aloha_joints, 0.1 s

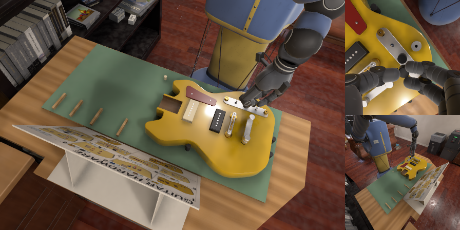R joints 123 -7 -107 97 -70 29 44, 611 258 103, 1 -6 -100, -86 50 -4, 7, tips 0 -16 159, 15 14 161, -15 13 160. Torso joints 552. Base. Camera 1154 244 716, -47 -24 -85, -56 82 8
[2.139, -0.114, -1.861, 1.697, -1.215, 0.514, 0.763, 0.04, 0.000, -0.016, 0.159, 0.015, 0.014, 0.161, -0.015, 0.013, 0.160, 0.552, 0.000, 0.000, 0.000]

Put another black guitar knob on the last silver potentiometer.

[2.128, -0.143, -1.852, 1.687, -1.212, 0.508, 0.799, 0.00, 0.000, -0.008, 0.154, 0.015, 0.005, 0.156, -0.015, 0.006, 0.156, 0.552, 0.000, 0.000, 0.001]
